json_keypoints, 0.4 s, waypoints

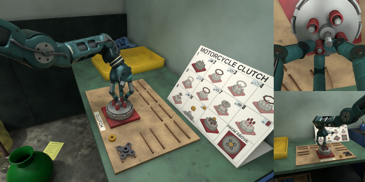R 611 -92 98, 0 0 -100, -14 99 0, 15, tips 0 -16 153, 14 8 153, -14 8 153. Base. Camera 101 -453 546, 73 40 -56, 49 -87 1
{"arm": {"points": [610.9, -92.0, 217.6, 613.5, -109.3, 97.6, 608.5, -74.4, 97.6], "thumb": [0.0, -15.6, 152.5], "index": [14.1, 8.1, 152.7], "middle": [-13.7, 7.9, 152.7]}, "base": [0.0, 0.0, 0.000]}

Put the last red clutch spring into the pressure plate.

{"arm": {"points": [611.1, -91.5, 246.2, 613.7, -113.1, 126.3, 607.6, -70.3, 126.2], "thumb": [0.0, -19.6, 152.6], "index": [17.2, 10.0, 152.8], "middle": [-16.7, 9.7, 152.7]}, "base": [-0.8, 0.0, 0.000]}
